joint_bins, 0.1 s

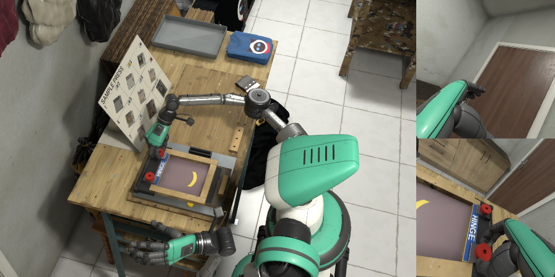R joints 99 47 -87 71 116 -69 -52, 605 -209 82, 1 -2 -100, 32 95 -2, 27, tips 14 26 124, 24 67 125, 5 68 124, -10 40 63, -21 39 56. L joints 57 14 8 144 -11 -93 67, 450 326 457, 99 -12 -9, -15 -89 -44, 96, tips 15 12 123, 21 -106 124, 4 -106 125, -13 -107 122, -28 -104 102. Torso joints 221. Base. Camera 166 878 1640, 14 -61 -78, -96 -26 4

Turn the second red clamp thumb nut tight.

138 135 115 147 105 145 182 30 128 128 128 128 128 128 128 128 128 128 128 128 128 128 127 128 128 128 128 128 128 128 255 128 128 128 128 128 128 128 128 128 128 128 128 128 128 128 128 128 128 128
